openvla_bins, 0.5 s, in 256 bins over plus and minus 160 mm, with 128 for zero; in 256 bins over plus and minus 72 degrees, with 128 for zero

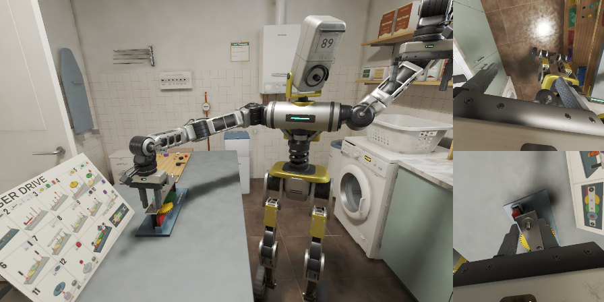R -254 183 745, 3 95 32, -99 -2 17, 38. L 563 -190 647, 3 95 31, -92 -10 39, 110. Base. Camera 507, -3 -95 -32

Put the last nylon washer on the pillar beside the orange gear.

119 70 181 125 150 136 87 128 128 128 128 128 128 255 128 128 128
